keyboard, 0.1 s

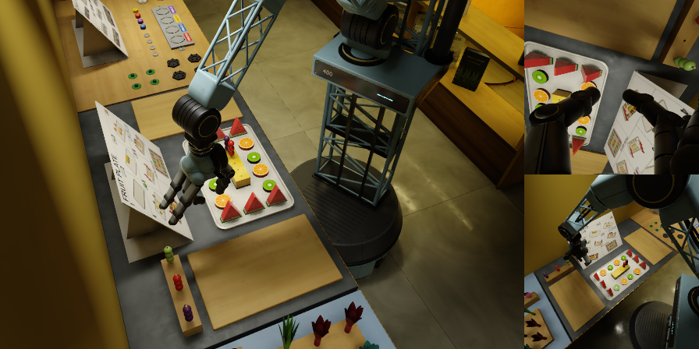R -137 931 753, 2 100 3, -82 3 -57, 33, tips 0 -29 176, 30 124 157, 0 27 178, -30 121 160. Base. Camera 1129, 0 75 66, 100 0 0

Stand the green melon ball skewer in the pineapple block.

> a11 r2 s24 q1
